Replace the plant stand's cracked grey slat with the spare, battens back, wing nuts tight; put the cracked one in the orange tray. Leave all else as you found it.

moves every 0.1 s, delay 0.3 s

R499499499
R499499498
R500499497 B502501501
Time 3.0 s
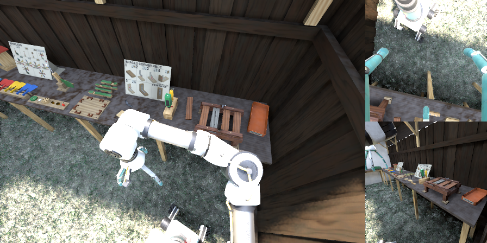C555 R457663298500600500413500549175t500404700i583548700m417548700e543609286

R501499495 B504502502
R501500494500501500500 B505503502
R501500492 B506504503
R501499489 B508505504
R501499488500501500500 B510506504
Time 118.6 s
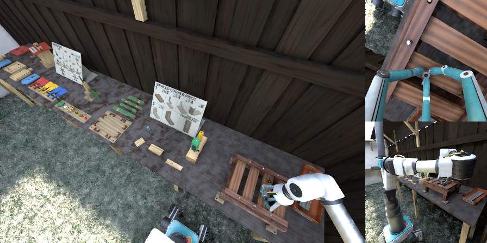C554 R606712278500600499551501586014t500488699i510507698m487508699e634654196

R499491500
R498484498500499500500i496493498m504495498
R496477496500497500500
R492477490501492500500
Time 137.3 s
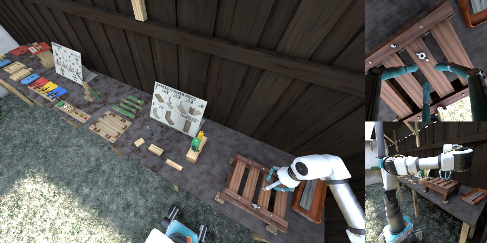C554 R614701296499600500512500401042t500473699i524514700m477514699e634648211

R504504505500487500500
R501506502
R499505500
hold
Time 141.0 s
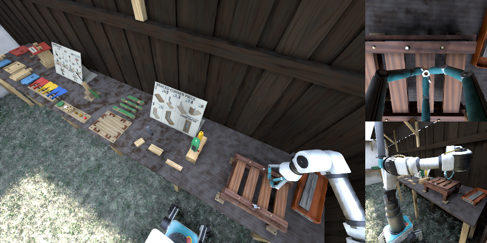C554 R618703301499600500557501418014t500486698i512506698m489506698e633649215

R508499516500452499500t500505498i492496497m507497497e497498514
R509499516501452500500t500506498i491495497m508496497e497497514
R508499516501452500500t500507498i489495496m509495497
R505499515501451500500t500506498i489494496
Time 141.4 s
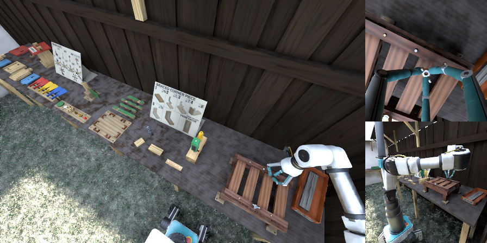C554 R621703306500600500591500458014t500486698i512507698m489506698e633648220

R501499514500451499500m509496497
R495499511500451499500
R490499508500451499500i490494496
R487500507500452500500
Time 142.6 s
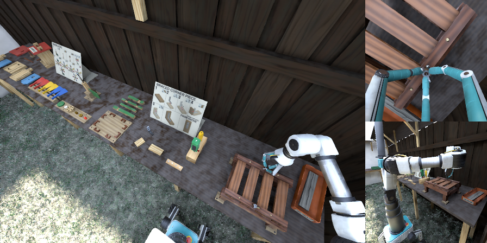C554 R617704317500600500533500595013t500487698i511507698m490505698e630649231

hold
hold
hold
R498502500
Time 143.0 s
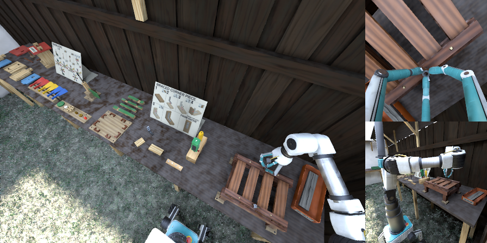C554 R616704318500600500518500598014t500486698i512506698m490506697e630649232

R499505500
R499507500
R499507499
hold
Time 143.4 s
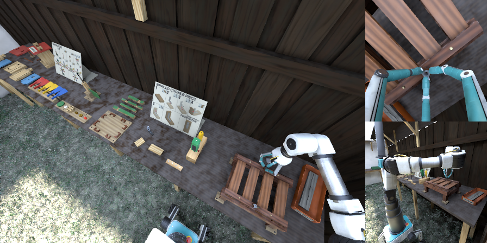C554 R616705318500600500518500598014t500486698i512506698m490506697e630650232

hold
hold
R498499500
hold
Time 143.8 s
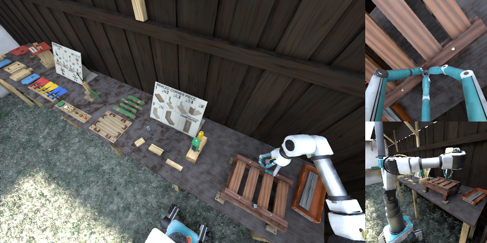C554 R616707318500600500518500598014t500486698i512506698m490506697e630651231

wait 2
R498499500500519500500m504497499e500497500
R498499500500539500500
R498499500500554500500
R498499500500559500500t500505499i492496497m507497498
R498499500500560500500t500506498i491495496m509496497
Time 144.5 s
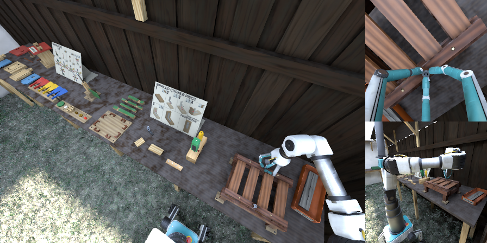C554 R616707318500600500529500596014t500486698i511506698m489505698e630650232

R498499500500560500500t500507498i490495496
R498499500500560500500
R498499500500560500500i491494496
R498500500500560499500m509495496e501500497
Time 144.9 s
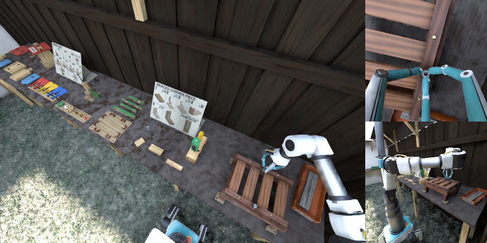C554 R616707318500600499583501555013t500486698i511506698m489505698e630650232

R498500500500560499500
R498499500500560500500
R498499501500557500500
R498499501500540500500
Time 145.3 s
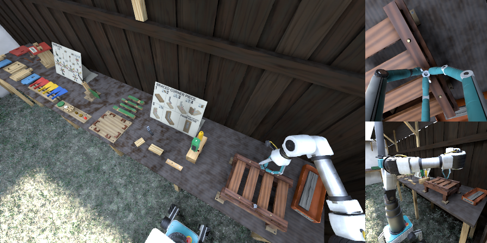C554 R616707317499600500599500487013t500486698i511506698m489505697e630650231

R498499501500521500500
hold
hold
hold
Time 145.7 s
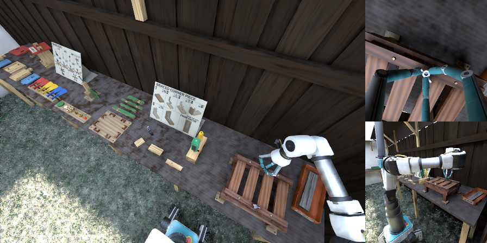C554 R615707317499600500575500434013t500487698i511507698m490505697e630650231

hold
Rt500502499i495496498m504497498
R499498500t500499500i500500501m500500501
R499497500i501500500m499500500
Rt500498500i501501500m499501500
R499496500t500498500i502501499m498501499
R499496500t500497500i502501500m498501500
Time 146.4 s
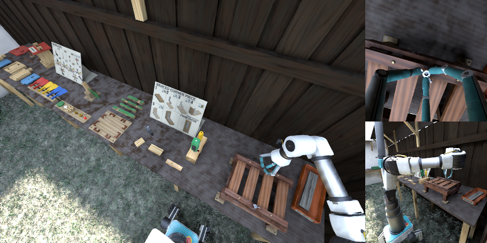C554 R615707317499600500573501432015t500486698i512507698m489506698e630650231

R499496500t500489501i508505501m491505501
R498497498t500487501i508505501m491506501
R497498487t500490501i507504501m492505501
R497498477t500498501i504502501
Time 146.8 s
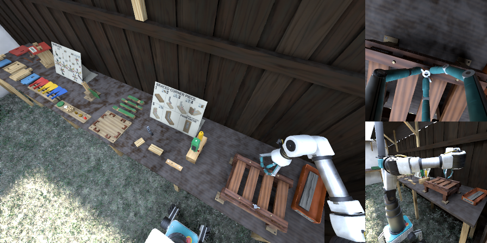C554 R616706317499600500573501432020t500483698i514509698m487507697e630649231

R502499482m498501501
R509499497
R512499512
R513499516
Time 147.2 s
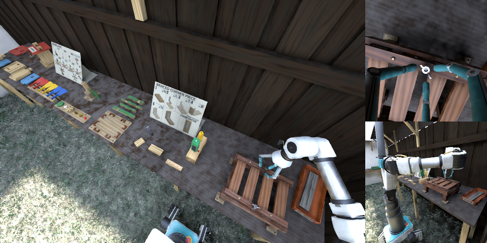C554 R615706313499600500573501432041t500472699i523513699m478513699e632650226

R515499511500500499500
R519499503e500497499
R519499494
R516499486t500503499
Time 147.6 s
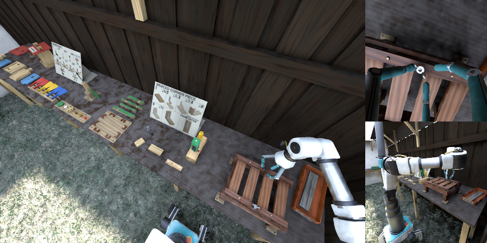C554 R619706316499600500573501432043t500471700i523514700m477514699e631649229

R508499480t500504499
R500499478t500505499
R492498480t500506499
R485498484
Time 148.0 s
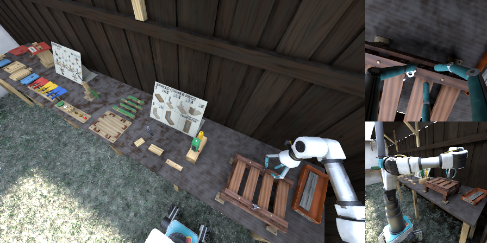C555 R626706314499600500573500432044t500470700i523514700m477514699e632649225

R480499491
R477499498
R479499507t500498500
R482499514t500496501
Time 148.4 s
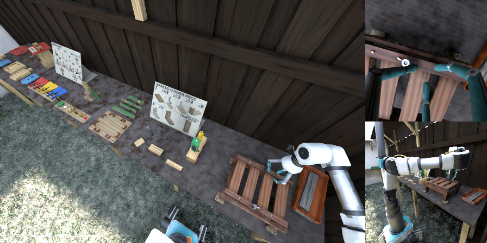C554 R623706308500600500573500432039t500476699i523514700m477514699e633649220

R490499519t500494501
R498499521t500493502
R506499519t500492502
R513499515t500494502
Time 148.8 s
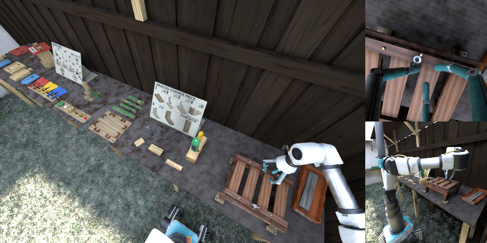C554 R617706310500600500573500432038t500478698i523514700m477514699e632649225

R518499508t500496501
R521499500t500499500
R518499491t500501499
R514499485t500504499
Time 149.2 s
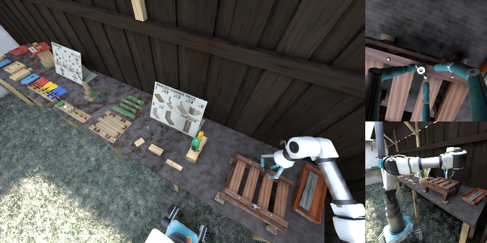C554 R620706316499600500573500432044t500469701i523514700m477514699e631649229

R507499480t500506499
R499499479t500508499
R491499480t500508498
R483499484t500507498
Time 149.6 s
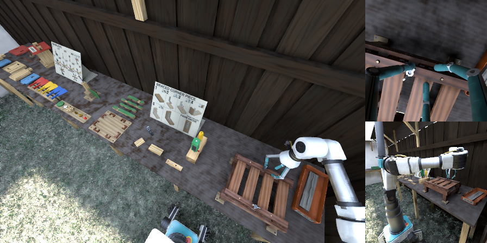C554 R626706313499600500573500432046t500466701i523514700m477514699e632649225

R479499492
R477499500
R479499509t500498501
R484499516t500496501e496496517
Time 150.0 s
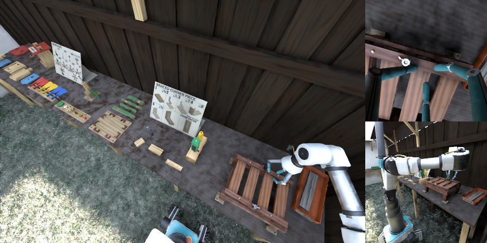C554 R623707307500600500573500432039t500476698i523514700m477514699e633650220

R491499520t500494502
R500499521t500493502
R508499518t500492502
R515499514t500494501
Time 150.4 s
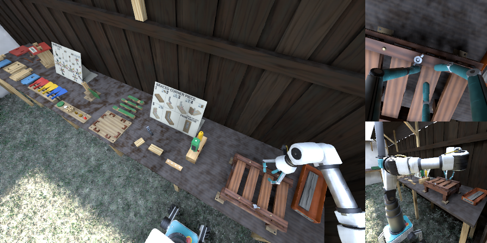C554 R617707311500600500573500432038t500479698i523514700m477514699e632649225

R519499506
R520499498
R517499489t500502500
R513499483t500504500
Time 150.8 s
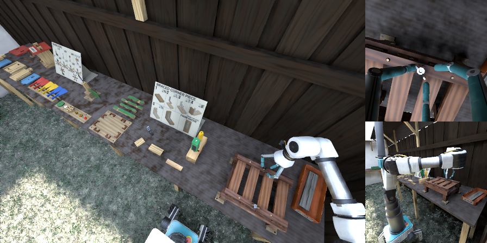C554 R620707316499600500573500432044t500469700i523514700m477514699e631649229

R505499480t500505499
R497499479t500507499
R489499481t500508498
R482499486
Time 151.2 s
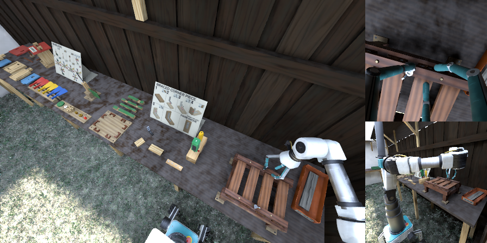C554 R626707313499600500573500432046t500467701i523514700m477514699e632649224

R478499494t500504499
R477499502
R480499510t500498501
R485499516t500496501
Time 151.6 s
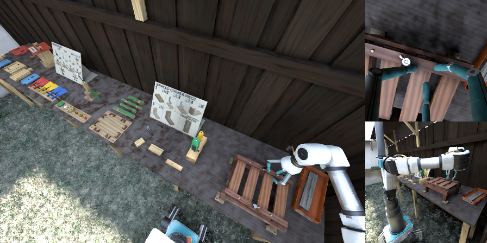C554 R623707308500600500573500432039t500476699i523514700m477514699e633650220

R493499520t500494501
R501499521t500493501
R509499518t500492502
R516499513t500494501
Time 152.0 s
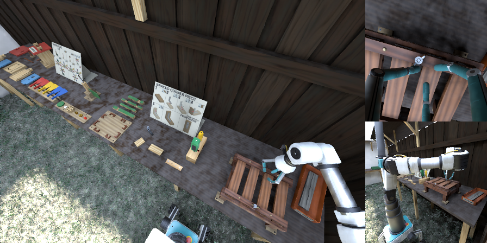C554 R617707311500600500573500432038t500479698i523514700m477514699e632650226

R520499503t500496501
R521499494
R515501489t500502500
R509502488t500505499
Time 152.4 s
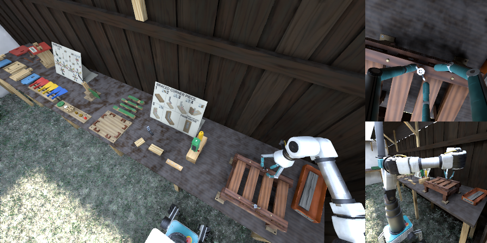C554 R620707316499600500573500432044t500469700i523514700m477514699e631650229

R507497490t500507499
R505489494t500508499
R492482501t500508499
R476479509t500506499
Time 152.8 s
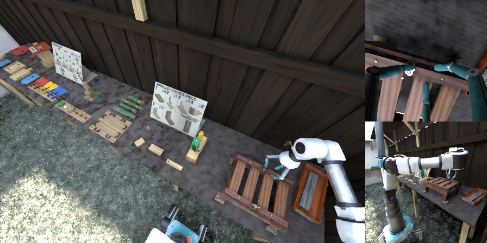C554 R625708314499600500573501432046t500467700i523514700m477514699e632650225

R467487513t500503499
R468496513t500499500
R479502508t500498500e497498510
Rt500497500
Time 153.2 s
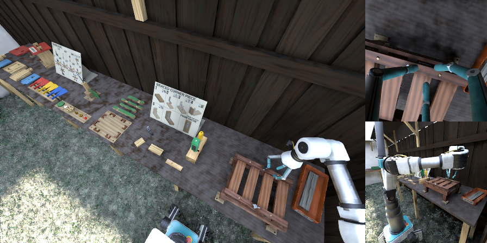C554 R622703315500600500573500432040t500475699i523514700m477514699e631648229

Rt500498500
hold
hold
R498501500
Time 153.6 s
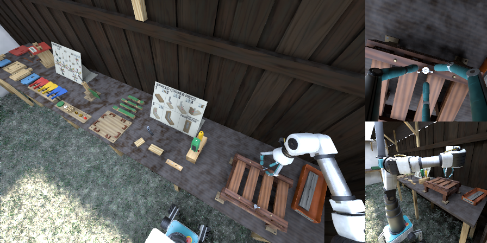C554 R616703317500600500573500432041t500473699i523514700m477514699e630647231

R498504500
R498509500500501500500
R499512499t500502500i498498500m502499500
R499511499t500508500i493496500m507496500
R499508499t500511500i489494500m510494500
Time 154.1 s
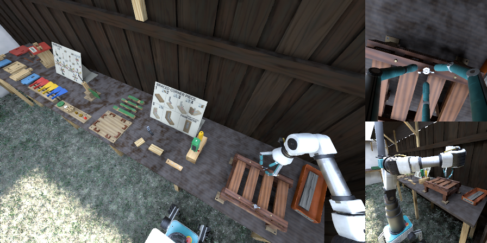C554 R616704318500600500573500432042t500473699i523514700m477514699e630648231

R498504500t500511500i490494500m510494500
R498502500t500503500i495497499m504498499
R498500500500499500500t500507498i490494497m509495497
Rt500509497i487493495m512493495
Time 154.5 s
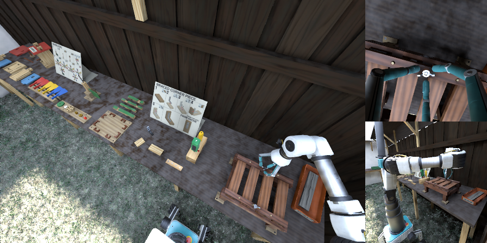C554 R616708317500600500573500431023t500482699i515509700m484509699e630649231

R498498500500498500500t500510497i487493495m513493496
R498498500500502500500t500505499i491495497m509495498
R498498499500521500500m509495497
R498498499500542500500
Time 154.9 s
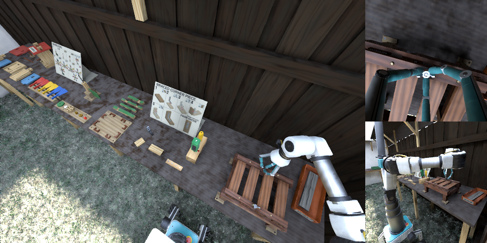C554 R616709317499600500573500432013t500487698i511506699m488507698e630649231

R498499499500558500500i490496496
R498499500500564499500
R499498500500566499500i487500496m506493497
R498498500500566500500
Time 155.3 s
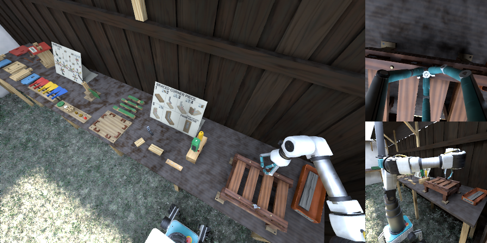C554 R616709317499600500550500413013t500488699i513504699m490508699e630650231

R498498500500566500500e500497499
R498498500500566500500
R498498500500566499500t500505498i486500496m509492496
R498499500500566500500t500506498i485499496
